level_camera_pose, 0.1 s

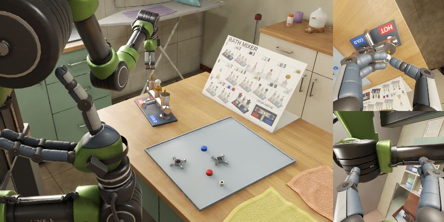R -192 262 422, -72 -69 -5, -69 72 -6, 126, tips 0 -75 146, 12 74 147, -12 74 147. L -68 634 1371, 0 100 -7, 5 7 100, 4, tips 0 11 130, 12 -11 131, -12 -10 131. Base. Camera 1666, 0 53 85, 100 0 0
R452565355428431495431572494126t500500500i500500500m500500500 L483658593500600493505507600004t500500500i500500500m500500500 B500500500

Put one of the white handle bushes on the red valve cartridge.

L483659593502600493505506600000t500497499i500503499m500504498
